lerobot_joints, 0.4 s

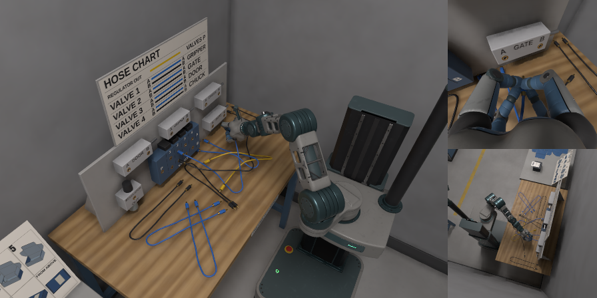R joints 18 105 38 98 -6 -8 129, -92 -590 115, -34 -71 -61, -46 69 -56, 12, tips 0 -11 151, 6 0 149, 0 21 156, -15 0 154. Torso joints 577. Base. Camera 967 29 1146, -62 -38 -69, -53 85 1
{"j1.pos": 18.3, "j2.pos": 105.0, "j3.pos": 37.8, "j4.pos": 97.9, "j5.pos": -6.2, "j6.pos": -7.8, "j7.pos": 129.0, "grip.pos": 8, "thumb_x.pos": 0.0, "thumb_y.pos": -10.8, "thumb_z.pos": 150.9, "index_x.pos": 6.4, "index_y.pos": 0.0, "index_z.pos": 148.8, "middle_x.pos": 0.0, "middle_y.pos": 20.7, "middle_z.pos": 156.3, "ring_x.pos": -14.6, "ring_y.pos": 0.0, "ring_z.pos": 153.8, "t1.pos": 577.5, "forward.pos": 0.0, "left.pos": 0.0, "turn_left.pos": 0.0}

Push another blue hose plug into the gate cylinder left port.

{"j1.pos": 24.4, "j2.pos": 107.8, "j3.pos": 38.2, "j4.pos": 93.5, "j5.pos": -25.1, "j6.pos": 1.4, "j7.pos": 113.9, "grip.pos": 0, "thumb_x.pos": 0.0, "thumb_y.pos": 0.9, "thumb_z.pos": 144.2, "index_x.pos": -9.3, "index_y.pos": 0.0, "index_z.pos": 137.6, "middle_x.pos": 0.0, "middle_y.pos": -13.0, "middle_z.pos": 133.9, "ring_x.pos": 13.2, "ring_y.pos": 0.0, "ring_z.pos": 134.6, "t1.pos": 577.5, "forward.pos": 0.0, "left.pos": 0.0, "turn_left.pos": 0.0}
